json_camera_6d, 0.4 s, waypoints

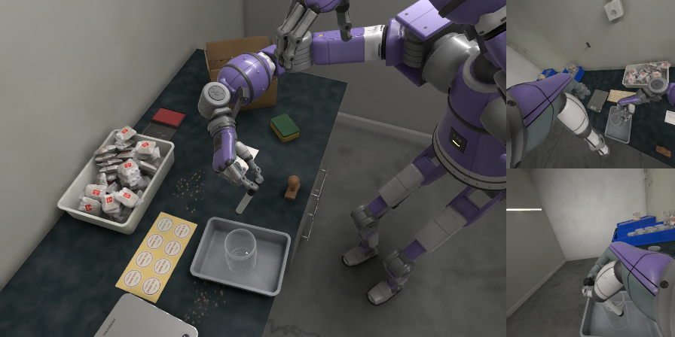R 6 31 787, 68 71 18, -41 57 -71, 5, tips 15 33 124, 16 60 125, 7 45 63, -10 43 56. L 93 -191 538, 1 60 80, 90 -35 26, 96, tips 15 12 123, 21 -106 124, 4 -106 125, -13 -107 122. Camera 901, -1 -60 -80
{"right": {"position": [0.006, 0.031, 0.787], "rotation": [0.607, -0.415, -0.678, -0.408, 0.569, -0.714], "gripper": 0.005, "thumb": [0.015, 0.033, 0.124], "index": [0.016, 0.060, 0.125], "middle": [0.007, 0.045, 0.063], "ring": [-0.010, 0.043, 0.056]}, "left": {"position": [0.093, -0.191, 0.538], "rotation": [-0.432, -0.717, 0.547, 0.902, -0.349, 0.255], "gripper": 0.096, "thumb": [0.015, 0.012, 0.123], "index": [0.021, -0.106, 0.124], "middle": [0.004, -0.106, 0.125], "ring": [-0.013, -0.107, 0.122]}}

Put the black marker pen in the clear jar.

{"right": {"position": [-0.022, 0.070, 0.727], "rotation": [0.346, -0.342, -0.873, -0.658, 0.575, -0.486], "gripper": 0.000, "thumb": [0.017, 0.047, 0.119], "index": [0.018, 0.045, 0.120], "middle": [0.007, 0.045, 0.063], "ring": [-0.010, 0.043, 0.056]}, "left": {"position": [0.094, -0.191, 0.538], "rotation": [-0.432, -0.717, 0.547, 0.902, -0.349, 0.255], "gripper": 0.096, "thumb": [0.015, 0.012, 0.123], "index": [0.021, -0.106, 0.124], "middle": [0.004, -0.106, 0.125], "ring": [-0.013, -0.107, 0.122]}}
